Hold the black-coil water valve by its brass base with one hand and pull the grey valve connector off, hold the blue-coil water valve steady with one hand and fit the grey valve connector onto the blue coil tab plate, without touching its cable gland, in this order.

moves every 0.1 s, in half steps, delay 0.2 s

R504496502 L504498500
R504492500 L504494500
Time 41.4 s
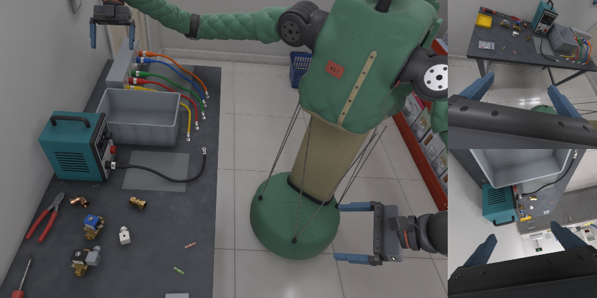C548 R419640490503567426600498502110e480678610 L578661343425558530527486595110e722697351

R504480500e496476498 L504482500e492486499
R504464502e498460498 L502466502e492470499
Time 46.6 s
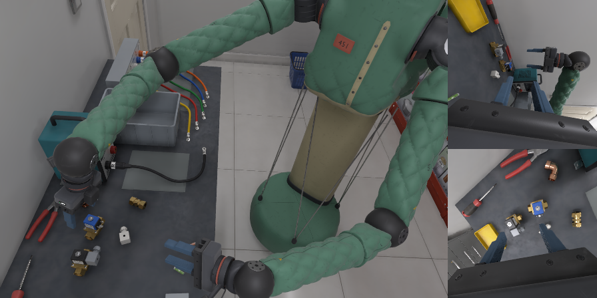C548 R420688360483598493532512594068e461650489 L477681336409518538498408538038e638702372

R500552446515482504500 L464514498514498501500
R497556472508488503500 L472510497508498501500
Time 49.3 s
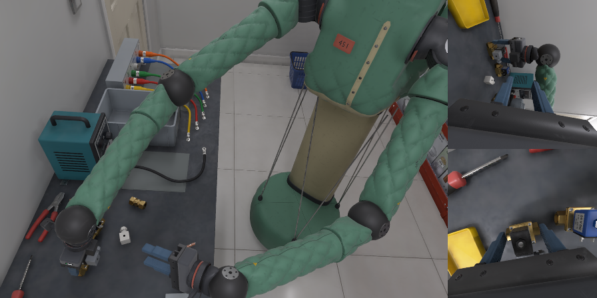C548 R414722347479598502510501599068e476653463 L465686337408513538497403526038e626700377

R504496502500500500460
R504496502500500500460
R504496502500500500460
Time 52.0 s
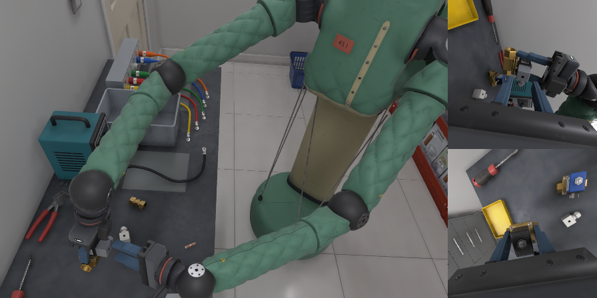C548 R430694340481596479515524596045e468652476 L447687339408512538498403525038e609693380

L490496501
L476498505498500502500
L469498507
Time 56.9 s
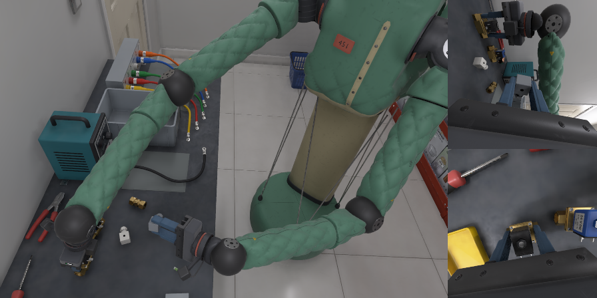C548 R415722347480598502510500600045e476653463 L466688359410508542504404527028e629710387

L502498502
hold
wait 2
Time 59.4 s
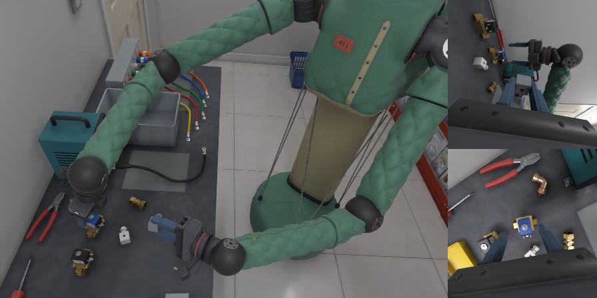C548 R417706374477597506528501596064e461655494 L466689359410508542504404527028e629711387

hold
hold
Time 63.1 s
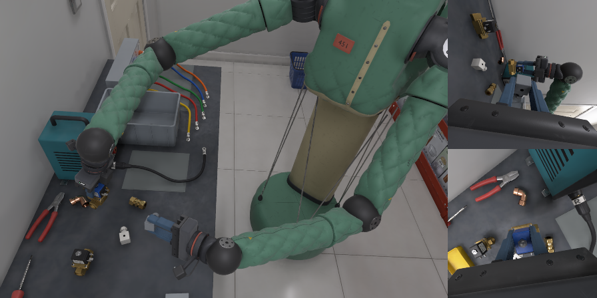C548 R419697389476597501531506595030e456654513 L463689360410508543504404527028e626709388

R538486424480488504500 L449498509500500502500
R537490434482488504500 L459496510
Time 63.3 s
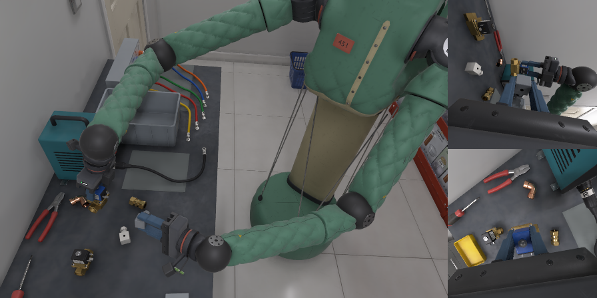C548 R422693381474596494527513595030e457654509 L455689361410508543505404527028e620706388

R531490448485492506500 L471492509
R521490470 L487494505
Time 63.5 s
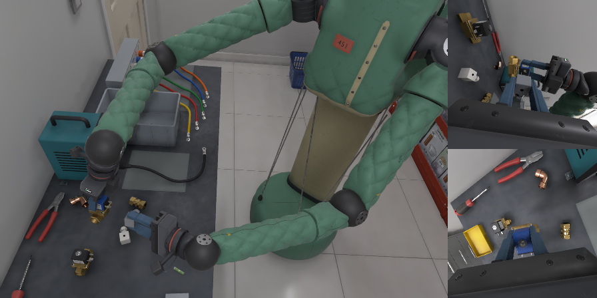C548 R425692374473596488524519595030e458655505 L450689362410508543505404527028e614704389

hold
hold
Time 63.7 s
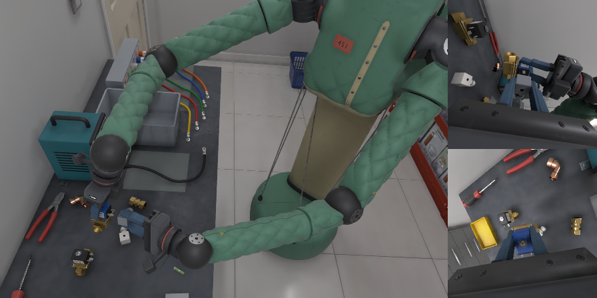C548 R429692366472594480519526595030e459656503 L445689363410507543505404527028e611702390

hold
hold
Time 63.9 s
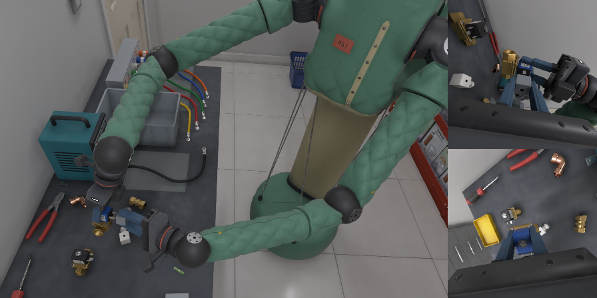C548 R430691365471593479519527594030e459656502 L445689363410507543505404527028e610702390

hold
R502494502
hold
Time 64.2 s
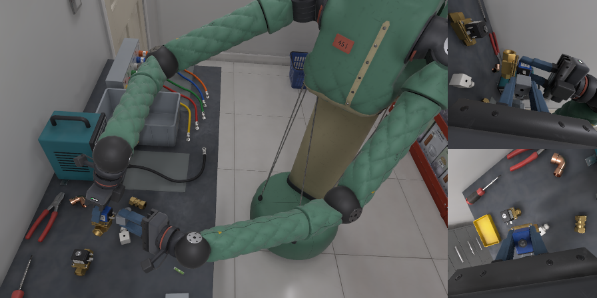C548 R429692365471593479519527594030e459656502 L444689363410507543505404527028e610702390

hold
L504494502
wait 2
L498496502500502500500
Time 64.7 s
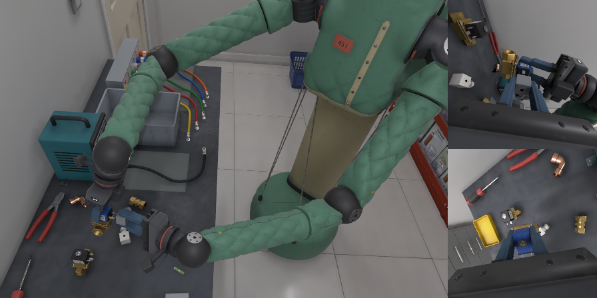C548 R429692365471593479519527594030e459656502 L445689363410507543505404527028e610702390

L494496503502504500500
L494496503
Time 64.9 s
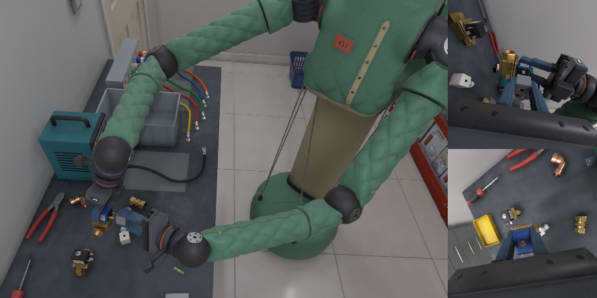C548 R429692365471593479519527594030e459656502 L445689363410507543505404527028e610702390

L498498500
L500496500
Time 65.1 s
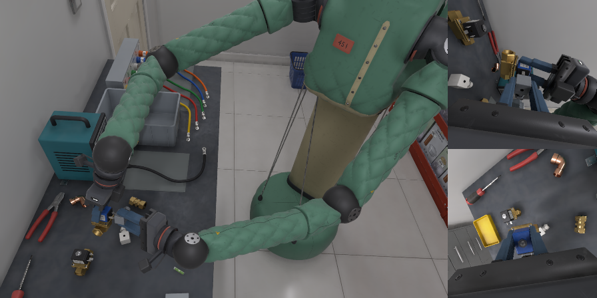C548 R429692365471593479519527594030e459656502 L443689364411507545506404526028e609701390

hold
L504496502
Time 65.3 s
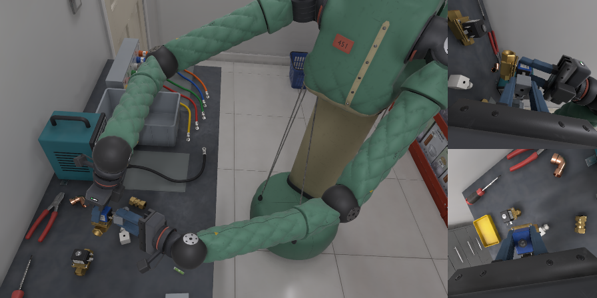C548 R429692365471593479519527594030e459656502 L443689364411507545505404526028e608700390

hold
hold
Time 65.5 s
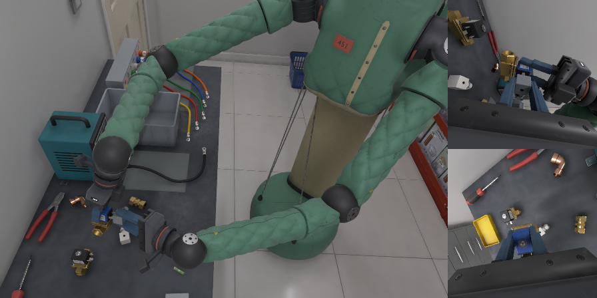C548 R429692365471593479519527594030e459656502 L443689364411507545506404526028e608700390

hold
L502496500
L500496500
L500494502
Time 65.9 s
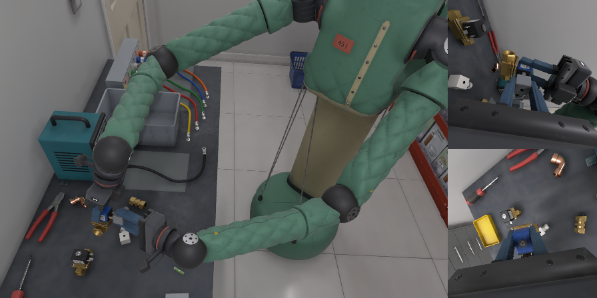C548 R429692365471593479519527594030e459656502 L443689364411507545505404526028e608700390

L498494502
L496496502
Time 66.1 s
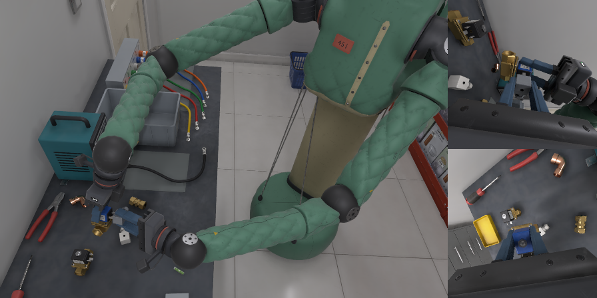C548 R429692365471593479519527594030e459656502 L442689364411507545506404526028e608700390

L496496502
L494496503
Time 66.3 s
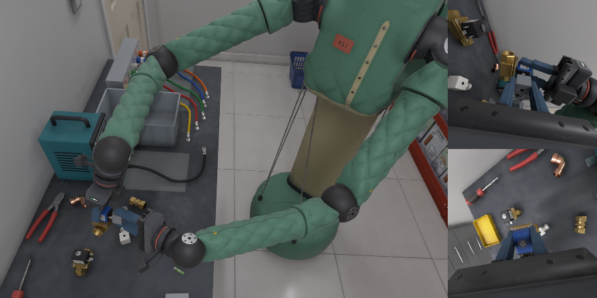C548 R429692365471593479519527594030e459656502 L442689364411507545505404526028e607700390

L492496503
L494494503
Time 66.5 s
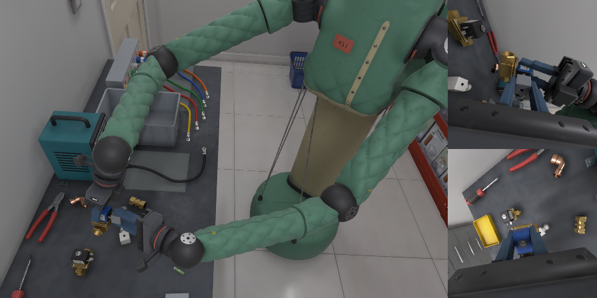C548 R429692365471593479519527595030e459656502 L441689364411507545505404526028e607699390

R510492499498498498500
hold
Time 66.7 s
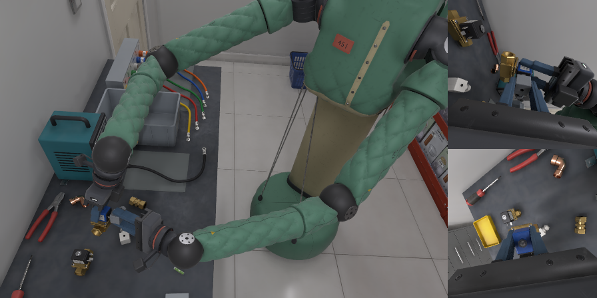C548 R429692365471593479519527594030e459656502 L440689364411507545506404526028e606699390

L498494502
L496494502
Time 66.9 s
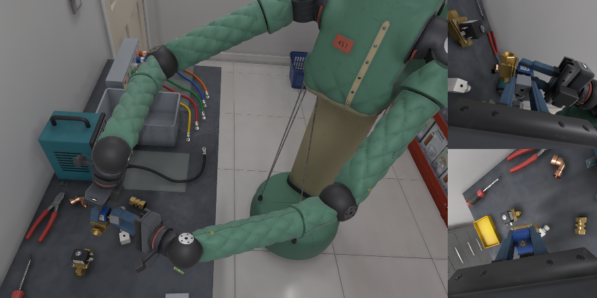C548 R429692365471593479519527594030e459656502 L440689364411507545505404526028e606699390

L490494503500496502500
L487494505
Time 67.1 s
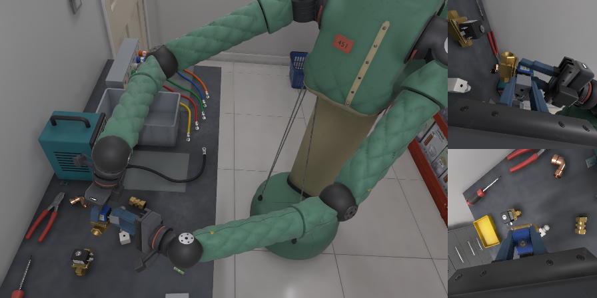C548 R429692365471593479519527594030e459656502 L440689364411507545506404526028e606699390

L485494506500502502500
L483492506500506500500
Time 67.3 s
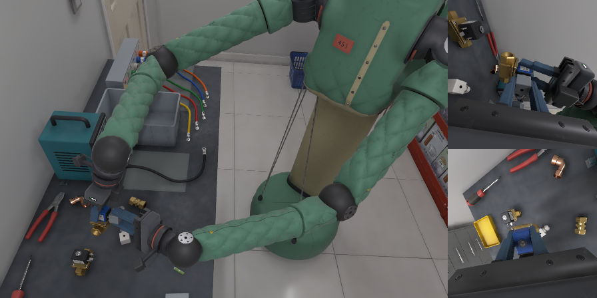C548 R428692365471593479519527594030e459656502 L439689364410507544506404526028e605699391

R516492498 L485492506502502504500
L485492506503496506500
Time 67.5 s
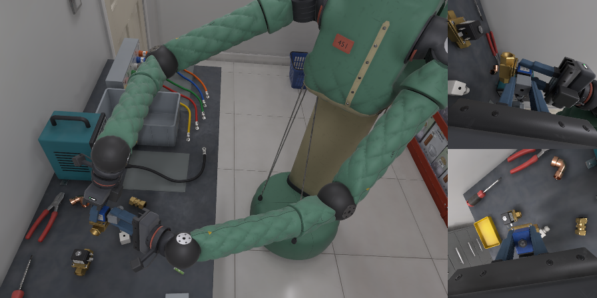C548 R428692366470593479519527594030e459656503 L439689364411506546507404526028e604698391

L485492506500496500500
L483490506499498494500
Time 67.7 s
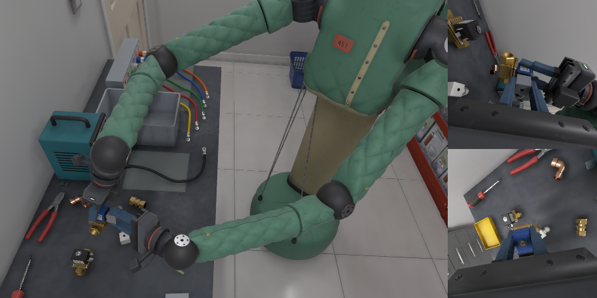C548 R427692366470593479519527594030e459656503 L438689364411505546508404526028e603697391

L485490506500502498500
L487492505502502504500
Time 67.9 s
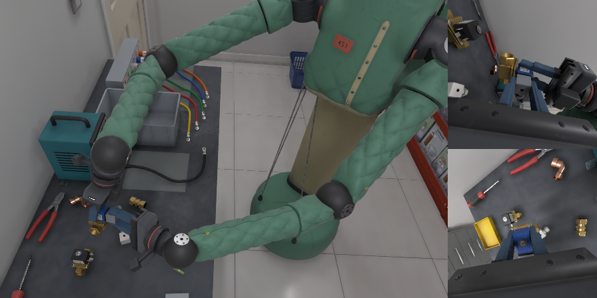C548 R427692366470593479519527594030e459656503 L438689365411506546507404526028e603697391

L485492506502496504500
L485492506500490502500e470488519
